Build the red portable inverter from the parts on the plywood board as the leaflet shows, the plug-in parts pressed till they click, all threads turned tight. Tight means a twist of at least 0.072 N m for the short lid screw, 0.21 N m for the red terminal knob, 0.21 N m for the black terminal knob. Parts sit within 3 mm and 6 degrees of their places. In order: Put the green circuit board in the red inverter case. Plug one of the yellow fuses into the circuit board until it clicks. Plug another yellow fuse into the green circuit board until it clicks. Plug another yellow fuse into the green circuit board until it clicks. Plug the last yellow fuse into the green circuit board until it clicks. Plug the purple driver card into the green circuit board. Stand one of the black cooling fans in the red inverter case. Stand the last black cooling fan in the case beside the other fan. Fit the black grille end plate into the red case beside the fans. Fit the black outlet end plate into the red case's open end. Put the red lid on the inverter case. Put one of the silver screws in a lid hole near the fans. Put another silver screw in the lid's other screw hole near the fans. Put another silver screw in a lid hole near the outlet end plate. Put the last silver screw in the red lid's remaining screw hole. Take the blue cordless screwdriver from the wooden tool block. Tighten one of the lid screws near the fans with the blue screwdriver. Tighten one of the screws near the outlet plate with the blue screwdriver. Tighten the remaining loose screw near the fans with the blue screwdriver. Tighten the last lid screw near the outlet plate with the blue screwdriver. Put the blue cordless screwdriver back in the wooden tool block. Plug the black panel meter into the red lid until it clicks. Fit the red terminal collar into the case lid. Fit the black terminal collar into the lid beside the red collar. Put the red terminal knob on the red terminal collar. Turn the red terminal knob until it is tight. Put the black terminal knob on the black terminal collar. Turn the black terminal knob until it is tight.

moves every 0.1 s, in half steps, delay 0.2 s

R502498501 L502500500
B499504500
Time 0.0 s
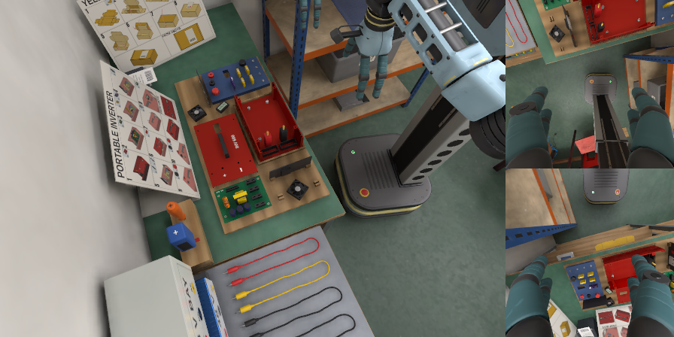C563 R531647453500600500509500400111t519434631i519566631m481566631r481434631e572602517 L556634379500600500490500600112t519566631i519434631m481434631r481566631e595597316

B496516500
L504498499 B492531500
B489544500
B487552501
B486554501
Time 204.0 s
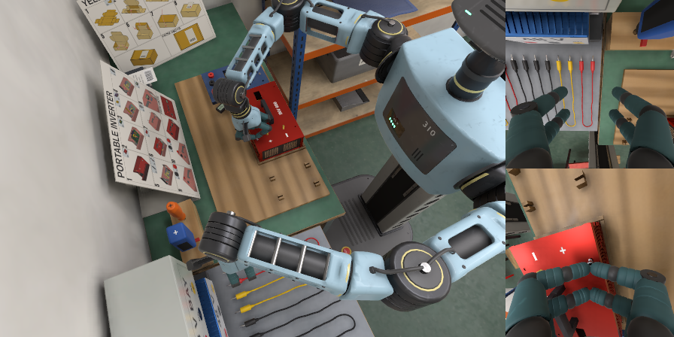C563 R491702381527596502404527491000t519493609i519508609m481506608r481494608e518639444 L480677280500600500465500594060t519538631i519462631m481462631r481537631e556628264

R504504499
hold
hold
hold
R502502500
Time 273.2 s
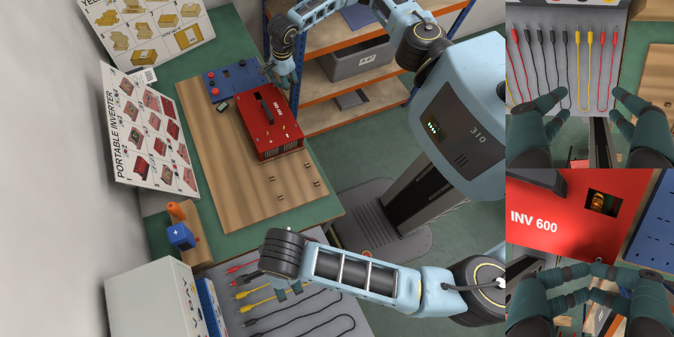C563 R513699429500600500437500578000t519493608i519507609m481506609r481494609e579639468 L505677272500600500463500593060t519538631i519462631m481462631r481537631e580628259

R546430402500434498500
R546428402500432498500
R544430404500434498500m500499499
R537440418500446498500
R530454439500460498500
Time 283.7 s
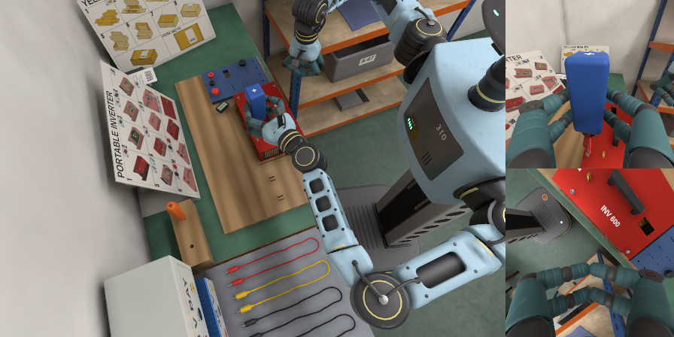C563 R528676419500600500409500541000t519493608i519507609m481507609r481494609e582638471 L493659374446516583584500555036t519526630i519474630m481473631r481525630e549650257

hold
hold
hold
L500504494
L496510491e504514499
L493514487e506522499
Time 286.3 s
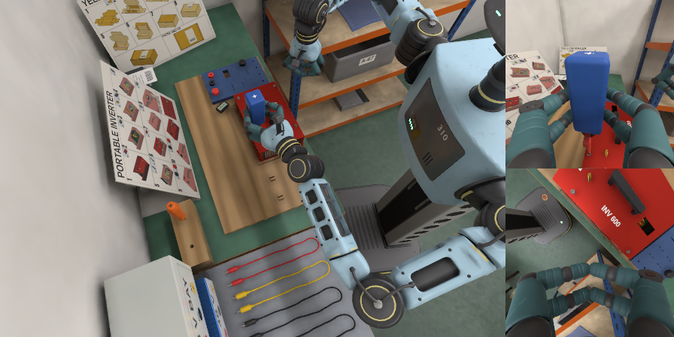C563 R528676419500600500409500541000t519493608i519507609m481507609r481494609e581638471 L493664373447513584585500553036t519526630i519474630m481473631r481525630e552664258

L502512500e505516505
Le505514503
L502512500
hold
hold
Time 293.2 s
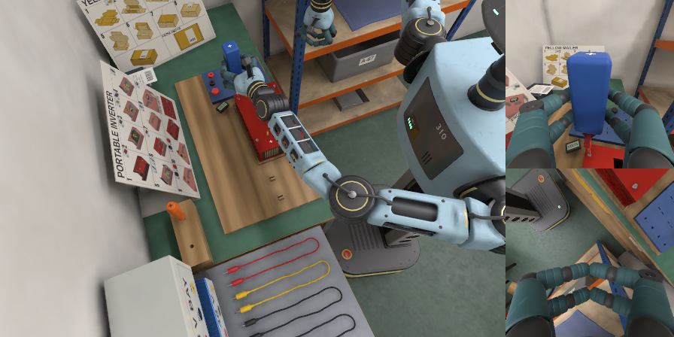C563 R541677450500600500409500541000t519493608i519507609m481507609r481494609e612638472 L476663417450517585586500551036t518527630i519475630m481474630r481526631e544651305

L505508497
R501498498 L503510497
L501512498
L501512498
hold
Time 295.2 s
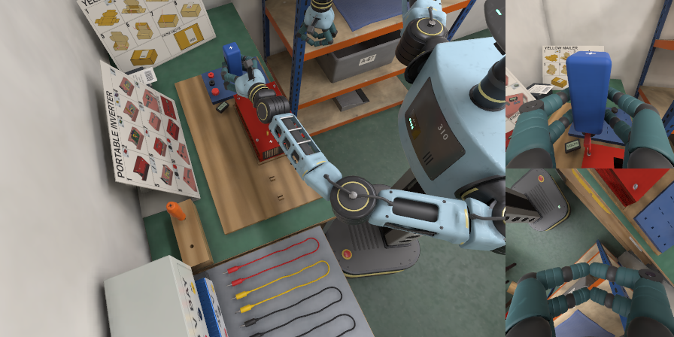C563 R541676450500600500409500541000t519493608i519507609m481507609r481494609e612638472 L476664416450516585586501551036t518527630i519475630m481474630r481526630e545653305

hold
L501510498
hold
Rm500498499 L501510498
Rr500502499
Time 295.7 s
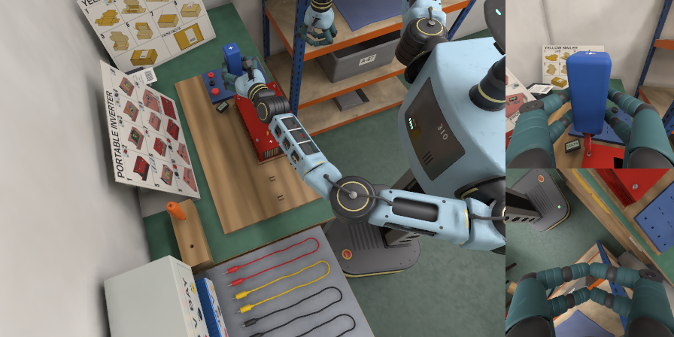C563 R541676450500600500409500541000t519493608i519507609m481507609r481493609e612638472 L476664417450516585586500551036t518527630i519475630m481474630r481526630e545653305

L501510498
hold
L501510498
hold
L501510498
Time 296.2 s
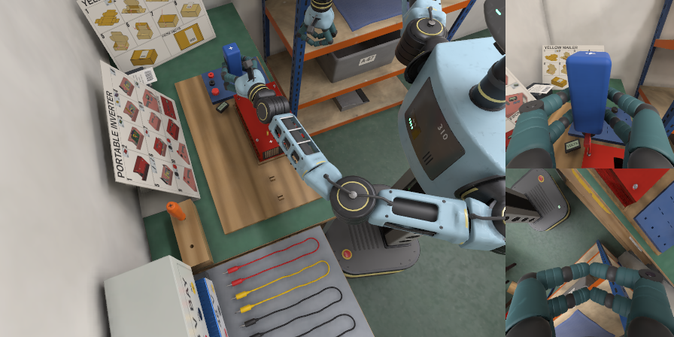C563 R541676450500600500409500541000t519493608i519507609m481507609r481494609e612638472 L476665417450516585586500551036t518527630i519475630m481474630r481526630e545653305

hold
hold
Lt500474491m500538483r500460476
L503512497
hold
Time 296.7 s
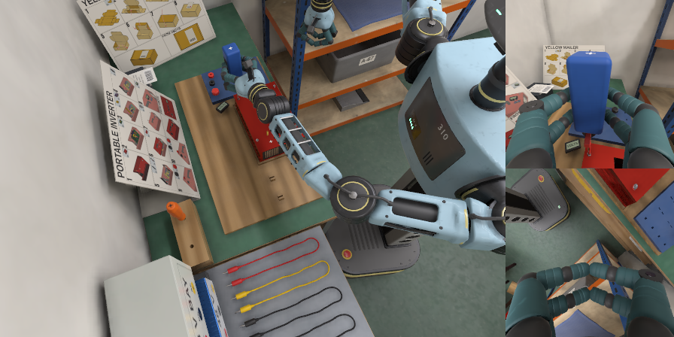C563 R541676450500600500409500541000t519493608i519507609m481507609r481494609e612638472 L476665417449516585586500552036t519527631i519475630m481474630r481526630e545654305

Lt500475490i500535485m500537483
Lt500475491m500536484r500460477
Li500534486r500461477
L506510499m500535485
L506504499
L506500499
L508498498498502499500
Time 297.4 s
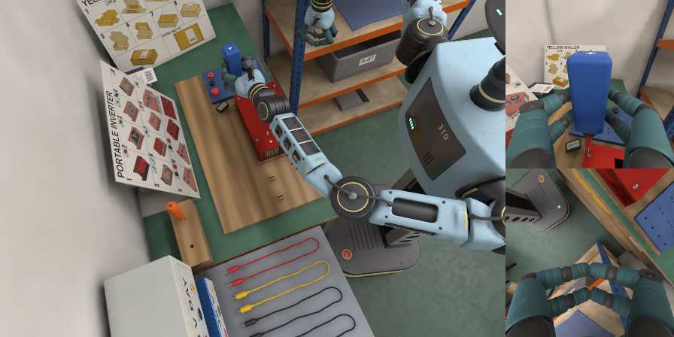C563 R541676450500600500409500541000t519493608i519507609m481507609r481494609e612638472 L476665417448516584585500552036t519527631i519475630m481474630r481526630e545654306

L508498498498498500500
L510500500498494500500
L510500500500488500500
L510500500500484500500
L508498498500484500500
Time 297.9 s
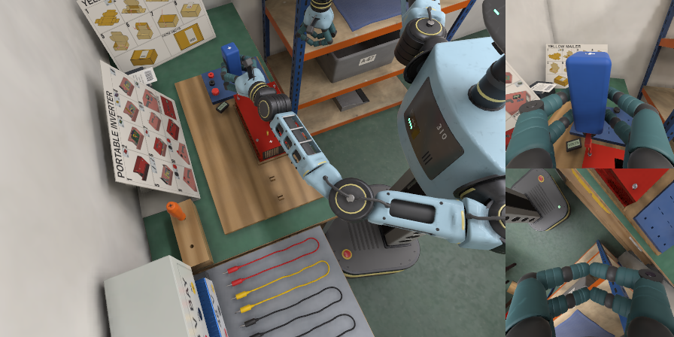C563 R540677450500600500409500541000t519493608i519507609m481507609r481494609e612638472 L476665417446517583584500554036t519527631i519475630m481474630r481526630e546657306

L503494497500488500500t500477491m500537483r500462478
L503490495
L503486495
L505482495t500477492i500537484m500539482
L505468497
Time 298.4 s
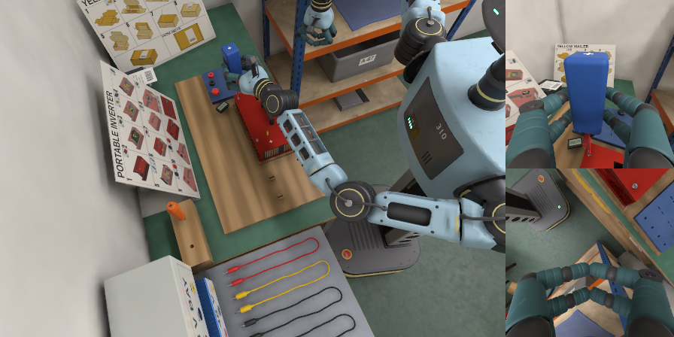C563 R540677450500600500409500541000t519493608i519507609m481507609r481494609e612638472 L476664417439517577578500562036t519525630i519473631m481473631r481525630e549664309

L513454493500502500500
L537440476500510500500
L566438452500518500500
L599454428502528501500
L620474412502534500500
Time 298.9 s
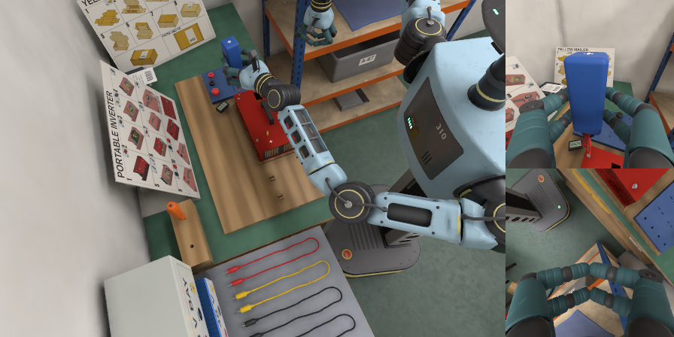C563 R540677450500600500409500541000t519493608i519507609m481507609r481494609e612638472 L479656415441517579580500560036t519525630i519473631m481473631r481525630e546661302

L631492407502538500500
L633498407500540500500
L634506409500542500500
L627512413500540500500
L597524434501530498500
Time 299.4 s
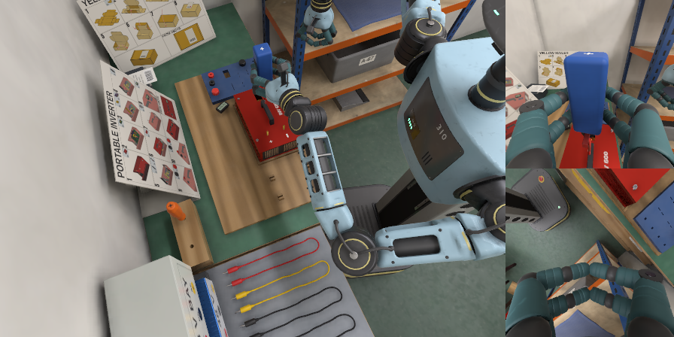C563 R541676450500600500409500541000t519493608i519507609m481507609r481494609e612638472 L502651398459516590591500542036t519525630i519473631m481473631r481525630e546664278

L560534460501518498500
L529536483
L511528493
L506516499
hold
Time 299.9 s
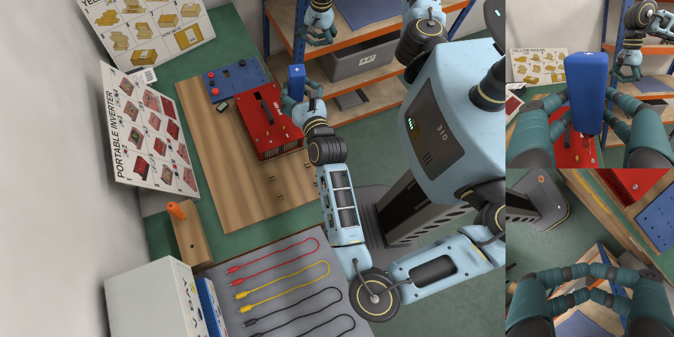C563 R541676450500600500409500541000t519493608i519507609m481507609r481494609e612638472 L520657386476516596597499524036t519525630i519473631m481473631r481525630e551662260

L503502497
hold
hold
hold
Lt500478493r500463480
hold
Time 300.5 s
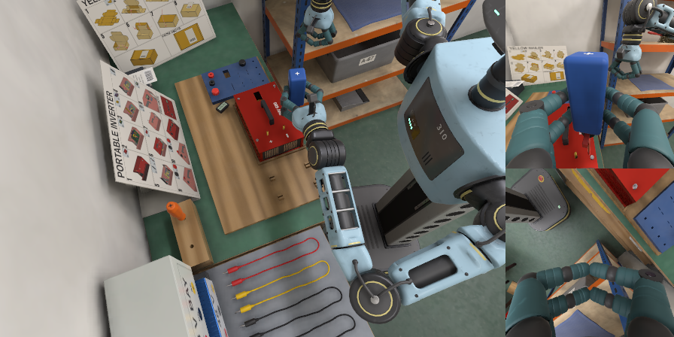C563 R541677450500600500409500541000t519493608i519507609m481507609r481494609e612638472 L520659386477516596597499524036t519525630i519473631m481473631r481525630e551663259

hold
L506504499
L510508500
L513514501
L513514501
L510512500i500536484m500538483r500464480
L506510499
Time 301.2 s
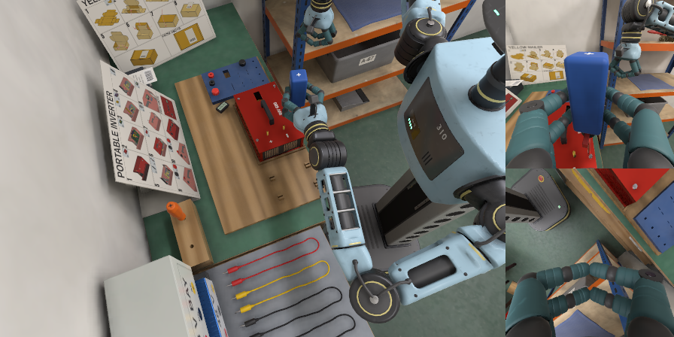C563 R541677450500600500409500541000t519493608i519507609m481507609r481494609e612638472 L522661386477516596597499524036t519526630i519473631m481473631r481525630e552665260

L504508499
L501506498
L503506497
L503508497
L503508497
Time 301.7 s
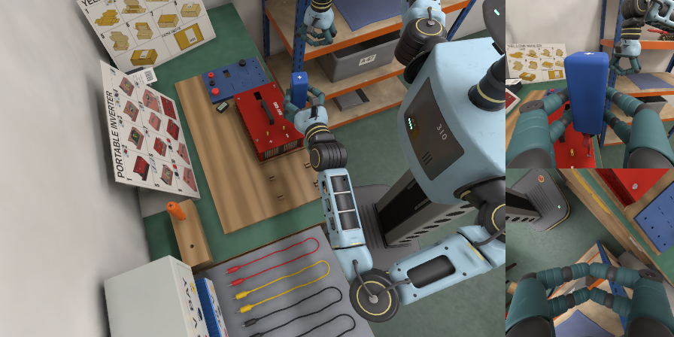C563 R541677450500600500409500541000t519493608i519507609m481507609r481494609e612638472 L522664386477516596597499524036t519526630i519473631m481473631r481525630e553667260

L501510498
L501510498498500500500
hold
hold
L500510500
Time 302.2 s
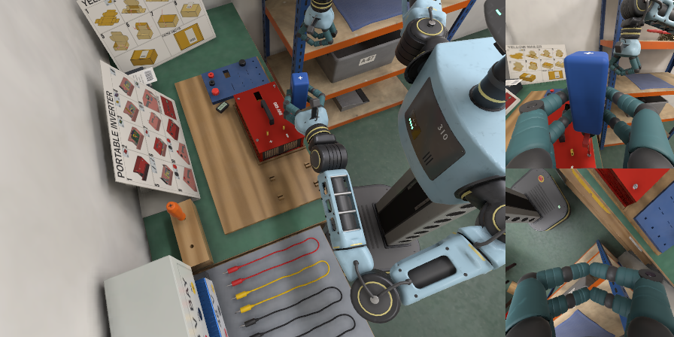C563 R541676450500600500409500541000t519493608i519507609m481507609r481494609e612638472 L523664386477515596597500523036t519526630i519473631m481473631r481525630e553667260

hold
hold
L501510498
hold
L501510498
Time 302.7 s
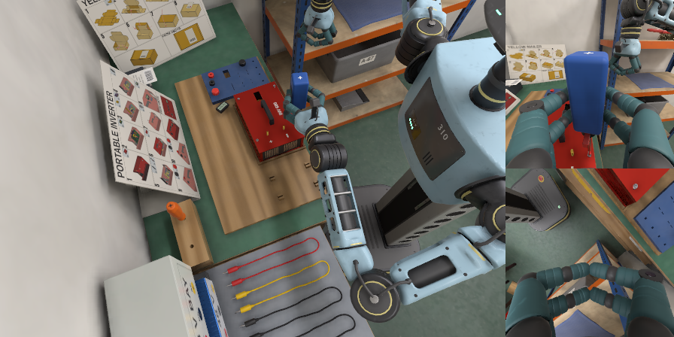C563 R541677450500600500409500541000t519493608i519507609m481507609r481494609e612638472 L522664386477515596597500523036t519526630i519473631m481473631r481525630e553667260

hold
L501510498
hold
L501510498
hold
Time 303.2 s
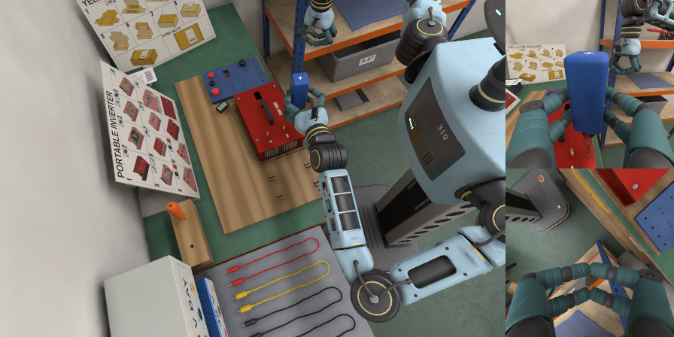C563 R541676450500600500409500541000t519493608i519507609m481507609r481494609e612638472 L522664386477515596597500523036t519526630i519473631m481473631r481525630e553667260

hold
L500510498
hold
L501510498
L501510498
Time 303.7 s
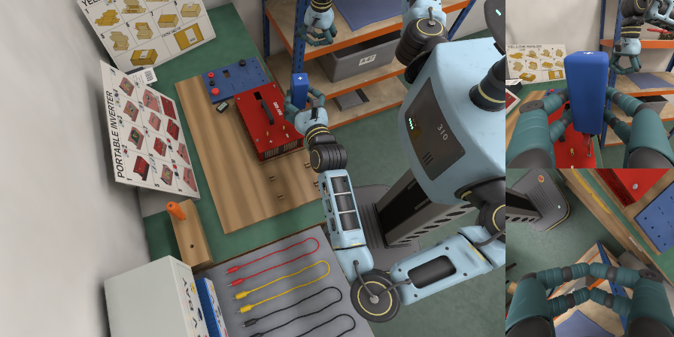C563 R541676450500600500409500541000t519493608i519507609m481507609r481494609e612638472 L522664386477515596597500523036t519526630i519473631m481473631r481525630e553667260

hold
hold
L501510498
hold
L501510498
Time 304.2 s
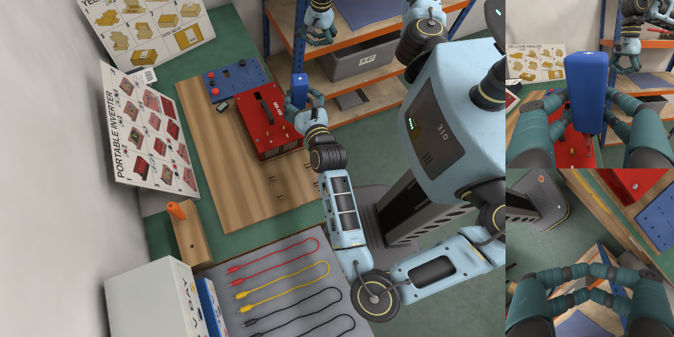C563 R541676450500600500409500541000t519493608i519507609m481507609r481494609e612638472 L522665386477515596597500523036t519526630i519473631m481473631r481525630e553667260

hold
Li500537483m500538482r500464481
hold
L501510498
Li500535484m500536483r500462480
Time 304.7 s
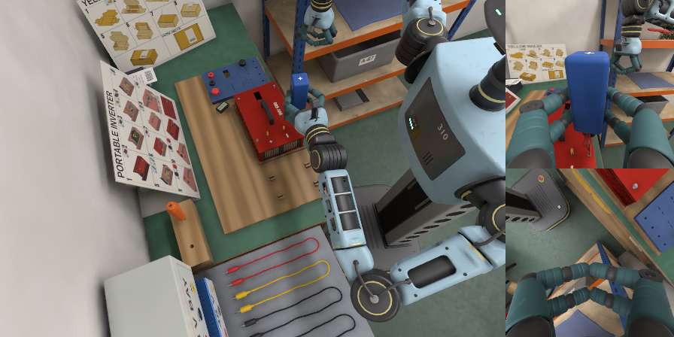C563 R541676450500600500409500541000t519493608i519507609m481507609r481494609e612638472 L522665386476515596597500524036t519526630i519474630m481474630r481525630e553668260

hold
Lt499475491i500532486m500533485r500460478
hold
hold
R512484499 L503504497
R525468502 L504500499t500474491i500533486m500534485r500459478
